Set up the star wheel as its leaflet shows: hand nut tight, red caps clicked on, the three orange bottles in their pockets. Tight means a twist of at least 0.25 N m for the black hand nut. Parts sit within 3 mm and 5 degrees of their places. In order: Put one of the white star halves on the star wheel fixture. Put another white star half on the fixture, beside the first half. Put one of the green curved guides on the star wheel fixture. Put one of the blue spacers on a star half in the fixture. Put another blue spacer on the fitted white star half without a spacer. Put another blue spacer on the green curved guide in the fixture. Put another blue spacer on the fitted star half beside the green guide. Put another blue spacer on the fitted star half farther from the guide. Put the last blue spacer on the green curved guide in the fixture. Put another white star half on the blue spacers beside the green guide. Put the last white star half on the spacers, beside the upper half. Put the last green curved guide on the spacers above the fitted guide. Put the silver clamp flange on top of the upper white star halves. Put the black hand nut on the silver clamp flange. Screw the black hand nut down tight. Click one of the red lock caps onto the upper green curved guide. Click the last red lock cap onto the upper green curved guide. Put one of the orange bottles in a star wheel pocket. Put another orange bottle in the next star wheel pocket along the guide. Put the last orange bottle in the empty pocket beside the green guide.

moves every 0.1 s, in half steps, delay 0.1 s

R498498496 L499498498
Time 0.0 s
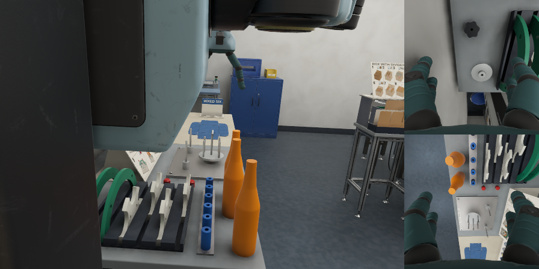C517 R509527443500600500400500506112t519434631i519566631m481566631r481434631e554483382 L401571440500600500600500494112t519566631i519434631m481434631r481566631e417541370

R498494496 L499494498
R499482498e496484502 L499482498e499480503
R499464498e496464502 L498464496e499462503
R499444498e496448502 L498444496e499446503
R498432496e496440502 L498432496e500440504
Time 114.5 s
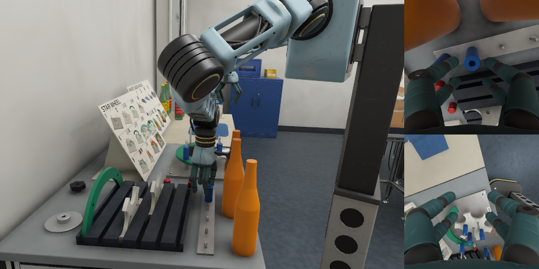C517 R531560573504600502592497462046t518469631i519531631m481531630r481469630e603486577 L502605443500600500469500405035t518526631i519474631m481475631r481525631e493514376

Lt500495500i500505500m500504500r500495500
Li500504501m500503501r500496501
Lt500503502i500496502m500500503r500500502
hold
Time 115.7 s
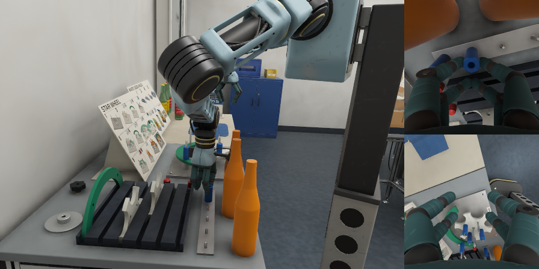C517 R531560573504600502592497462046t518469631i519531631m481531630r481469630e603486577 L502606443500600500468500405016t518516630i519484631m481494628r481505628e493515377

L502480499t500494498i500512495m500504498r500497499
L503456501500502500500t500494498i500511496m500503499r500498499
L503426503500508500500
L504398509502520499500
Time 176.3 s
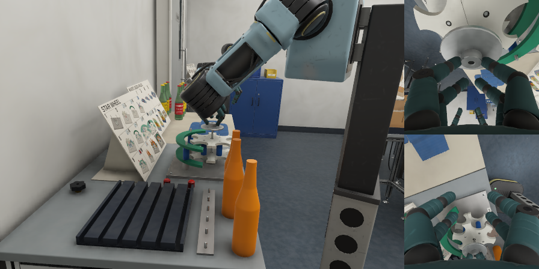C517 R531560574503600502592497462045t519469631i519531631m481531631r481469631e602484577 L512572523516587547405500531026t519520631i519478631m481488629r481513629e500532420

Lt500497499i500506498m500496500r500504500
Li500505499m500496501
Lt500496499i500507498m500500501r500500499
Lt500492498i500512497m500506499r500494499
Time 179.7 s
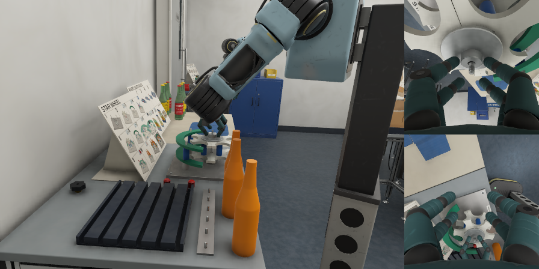C517 R531554574503600502592498462045t519469631i519531631m481531631r481469631e603482577 L512583522516587547405500532038t519527631i519473631m481479630r481522630e503535419

L501432497i500498500m500493501r500507501
R501490497 L501406497
L501386497
L501378497
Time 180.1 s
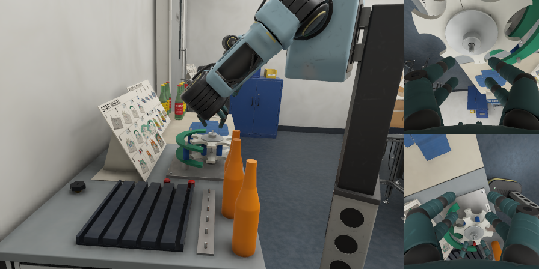C517 R531551574503600502592498462045t519469631i519531631m481531631r481469631e604481577 L512572522516586548405500532047t519532631i519468631m481470631r481530631e500532419

L501376497t500499500m500499500
L501388497
L501412497
L501440497
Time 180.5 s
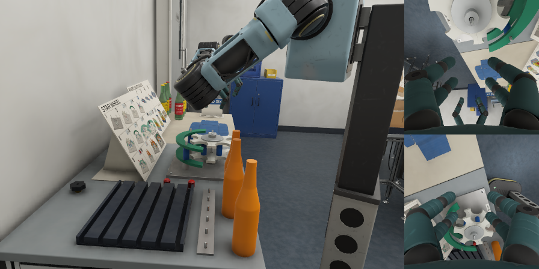C517 R531551574503600502592497462045t519469631i519531631m481531631r481469631e604481577 L512553522515586548405500532046t519531631i519469631m481469631r481531631e496527422

L501468497
L501484497
hold
hold
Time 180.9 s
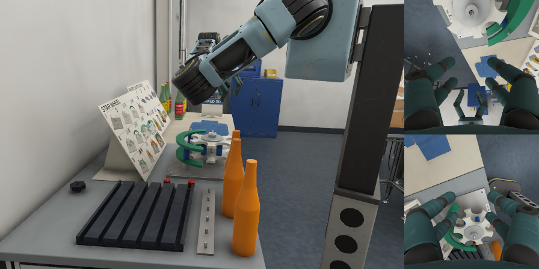C517 R531551574503600502592497462045t519469631i519531631m481531631r481469631e604481577 L512547522516587548405500532046t519531631i519469631m481469631r481531631e494524424

hold
hold
hold
R500498496
R499498494
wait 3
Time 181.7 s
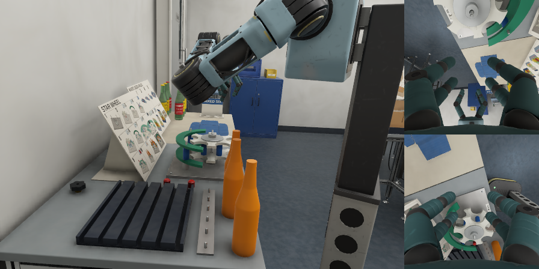C517 R530551573503600502592497462045t519469631i519531631m481531631r481469631e604481577 L512547522516587548405500532046t519531631i519469631m481469631r481531631e494524424

hold
B500502491
B501505476
B501508458
B502510445
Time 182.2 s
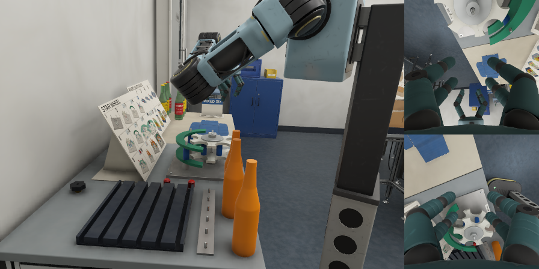C517 R534551575504600501591497459045t519469631i519531631m481531631r481469631e607481576 L514547524517587547406500535046t519531631i519469631m481469631r481531631e493524426

B502511436
B502512434
B502511439
R500498496 B502509451
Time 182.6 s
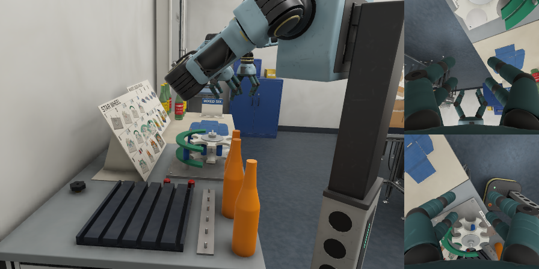C517 R554551579504600501582497443045t519469631i519531631m481531631r481469631e626481567 L525547533525587543414500551046t519531631i519469631m481469631r481531631e488524440

B501506466
B500503484
hold
hold
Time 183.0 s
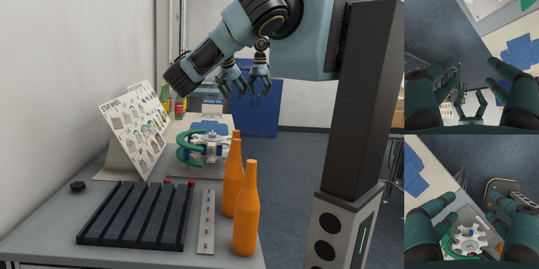C517 R566551580504600500576497435045t519469631i519531631m481531631r481469631e637481561 L533547537530587540420500560046t519531631i519469631m481469631r481531631e486524449

B500500500
R500504496e496506502 L498506496e500506500
R500518496e496520502 L500518496e501518502
R498534496e496536502 L500534496e501536502
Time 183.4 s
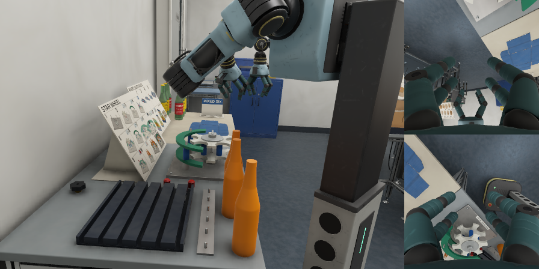C517 R566552580504600500576497435045t519469631i519531631m481531631r481469631e637482561 L533548537530587540420500560046t519531631i519469631m481469631r481531631e486525449

R499550498e496550502 L501552497e501550502
R499564498e496560502 L499564498e502558499
R501566497e496560502 L499566498e501560497
R501562497e496558502 L498562496e502558499
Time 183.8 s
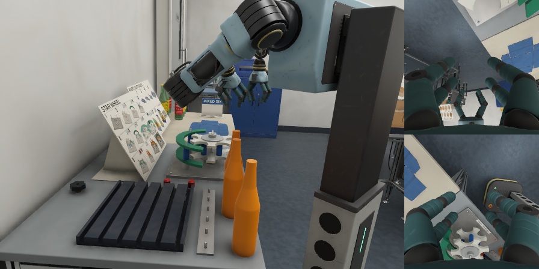C517 R566560580504600500576497435045t519469631i519531631m481531631r481469631e637488561 L533556537530587540420500560046t519531631i519469631m481469631r481531631e486532449

R500554496e498556501 L500556496e500556500
R500554496e498556501 L500554496e501554502
R500552496e498556501 L501552497e501554502
R499552498e498554501 L499552498e501554502
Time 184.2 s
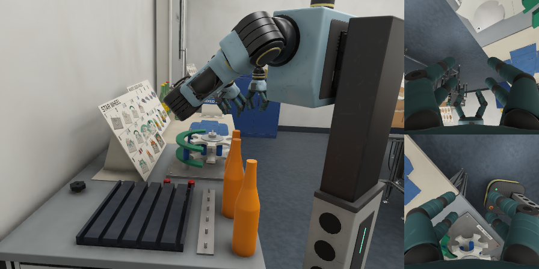C517 R566570580504600500576497435045t519469631i519531631m481531631r481469631e637498561 L533566537530587540420500560046t519531631i519469631m481469631r481531631e486541449

R499552498e496554502 L499552498e501554502
R499552498e496554502 L499552498e501554502
R500546496e498554501 L500546496e499552503
R500532496e500546500 L500534496e498544505
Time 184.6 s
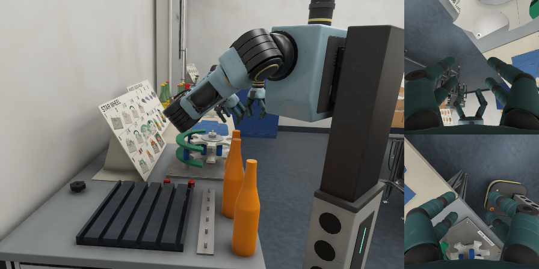C517 R566579580504600500576497435045t519469631i519531631m481531631r481469631e637507561 L533575537530587540420500560046t519531631i519469631m481469631r481531631e486550449

hold
hold
hold
hold
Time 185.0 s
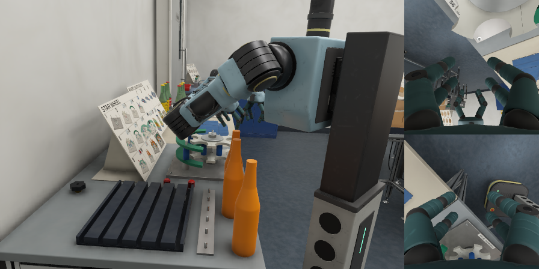C517 R566582580504600500576498435045t519469631i519531631m481531631r481469631e637512561 L533578537530587540420500560046t519531631i519469631m481469631r481531631e485555449

L501496484498496501500
L500488467498490501500
R499500498 L495476436496482502500
L486468412493474503500
L463468400490468502500
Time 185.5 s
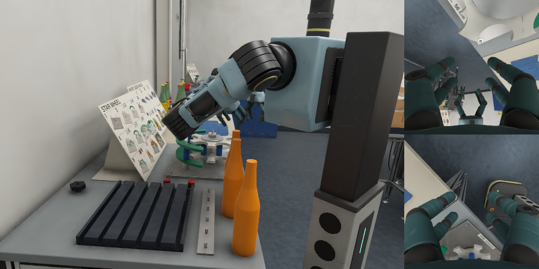C517 R566582580504600500576497435045t519469631i519531631m481531631r481469631e637512561 L533576533528587541417500556046t519531631i519469631m481469631r481531631e484556447

L439476401488464503500
L412486409487464501500
L393494415487464500500
L383498419486462498500
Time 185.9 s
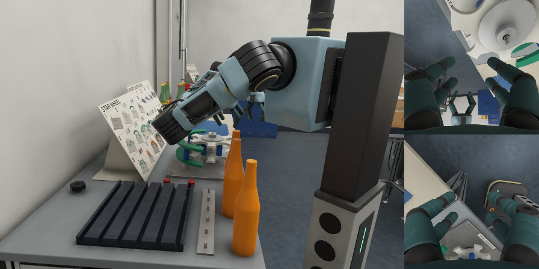C517 R566582580504600500576497435045t519469631i519531631m481531631r481469631e637512561 L525572517519589541408501539046t519531631i519469631m481469631r481531631e478556436

L379500419486462498500
L379500419487462500500e473474398
L377500420487462500500e479470397
L378500422487462500500
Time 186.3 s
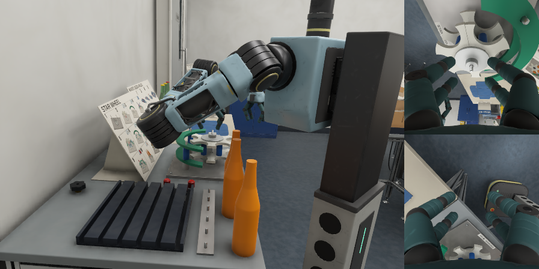C517 R566582580504600500576497435045t519469631i519531631m481531631r481469631e637512561 L505572504512592538402505519046t519531631i519469631m481469631r481531631e472552419

L378500422487462500500
L378498422487462500500
L377498420487462500500
L378498422487462500500
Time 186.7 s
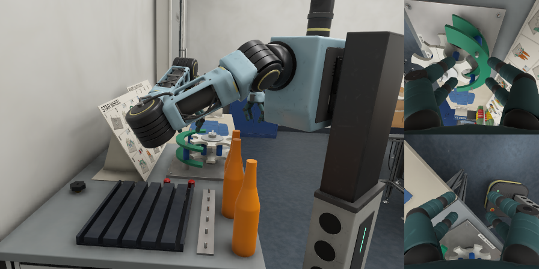C517 R566582580504600500576497435045t519469631i519531631m481531631r481469631e637512561 L486572492505594533400506497046t519531631i519469631m481469631r481531631e470546403

L378500422487462500500
L379498424487462500500
L379498424488462499500
L381498423488462499500
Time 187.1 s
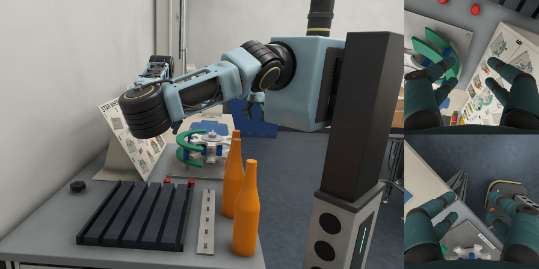C517 R566582580504600500576497435045t519469631i519531631m481531631r481469631e637512561 L466572479500596527403507476046t519531631i519469631m481469631r481531631e470536390

L380498421487462500500
L380498421487462500500
L381498423487462500500
L381498423487462501500
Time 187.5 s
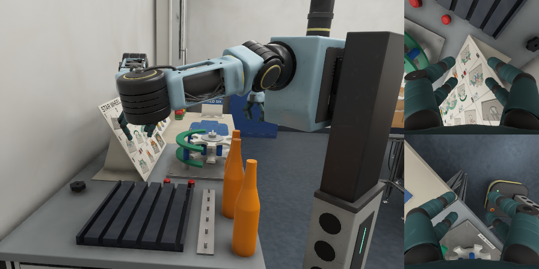C517 R566582580504600500576497435045t519469631i519531631m481531631r481469631e637512561 L446572466496598520411506455046t519531631i519469631m481469631r481531631e471528383

L382500425487462501500
L385506428487462500500
L391516436488462499500
L405542456488462497500
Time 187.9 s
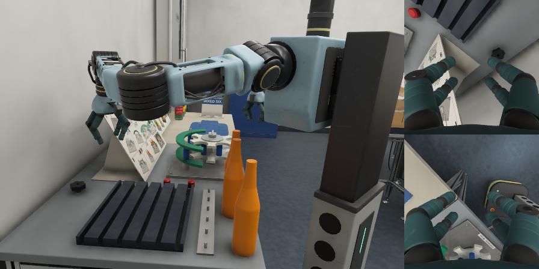C517 R566582580504600501576497435045t519469631i519531631m481531631r481469631e637512561 L426572454494599512422503437046t519531631i519469631m481469631r481531631e471526383

L419572478489462496500
L435600502491462495500
L444618517491462495500
L452624524491462495500
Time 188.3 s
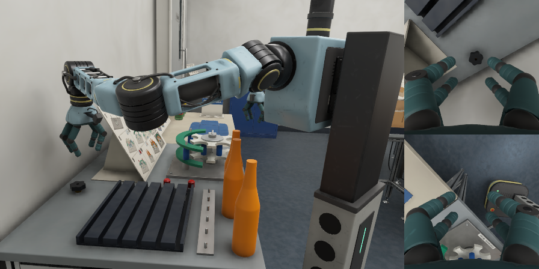C517 R566582580504600501576498435045t519469631i519531631m481531631r481469631e637512561 L411581448496600506438502422046t519531631i519469631m481469631r481531631e468534392

L456620525491464495500
L466598522494472496500
L477570517495480498500
L490540511
